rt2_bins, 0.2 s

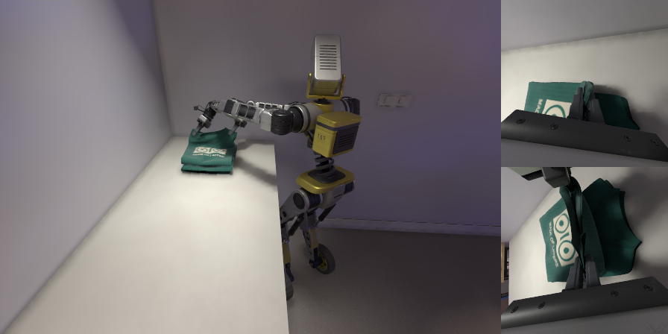R 505 238 128, -3 70 -71, 72 -48 -51, 7. L 612 428 122, -3 70 -71, 72 -48 -50, 7. Base. Camera -721 846 685, 74 -45 -50, -52 -86 2

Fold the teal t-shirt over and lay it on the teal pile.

0 127 128 132 126 127 130 241 127 129 132 128 130 128 243 128 128 128
